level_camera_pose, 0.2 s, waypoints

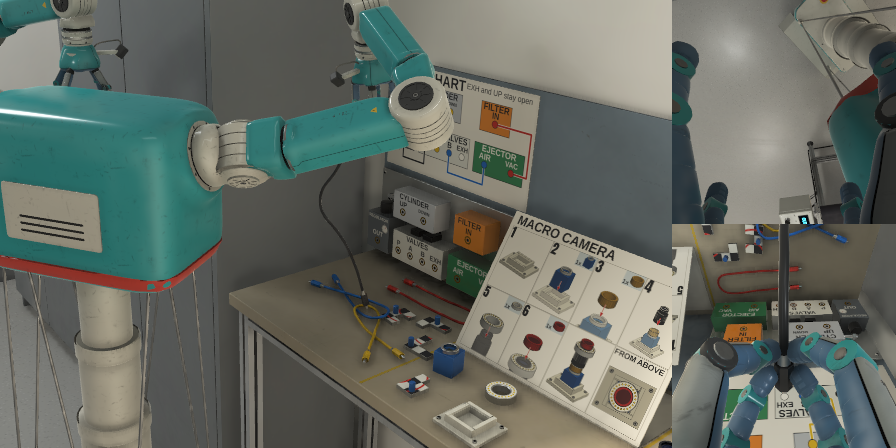R 92 388 1570, 14 97 18, 11 -20 98, 13, tips 0 -12 122, 12 0 123, 0 15 123, -15 0 123. L -520 407 1671, 1 100 0, 95 0 -32, 126, tips 0 73 123, 73 0 123, 0 -73 123, -73 0 123. Camera 835, 1 37 93, 100 -3 0
R523597642514597518511480598013t500500500i500500500m500500500r500500500 L370602668501600500595500468126t500500500i500500500m500500500r500500500

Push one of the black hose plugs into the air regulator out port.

R523597642514597518511481598000t500508496i486500492m500484492r516500492
